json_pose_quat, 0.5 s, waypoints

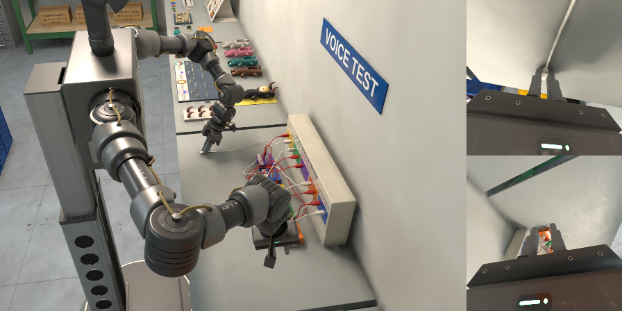R 452 -440 212, 26 23 -94, -96 19 -22, 24. L 352 301 17, -41 0 -91, 0 -100 0, 12. Base. Camera 180 -1137 1086, 16 78 -60, 98 -20 0
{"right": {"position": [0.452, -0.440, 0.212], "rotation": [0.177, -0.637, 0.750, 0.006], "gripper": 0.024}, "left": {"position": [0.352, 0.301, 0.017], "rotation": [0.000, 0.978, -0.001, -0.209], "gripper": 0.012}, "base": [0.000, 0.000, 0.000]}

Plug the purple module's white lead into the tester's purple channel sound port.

{"right": {"position": [0.453, -0.440, 0.212]}, "left": {"position": [0.391, 0.241, 0.103], "rotation": [-0.004, 0.961, 0.229, -0.155], "gripper": 0.000}}
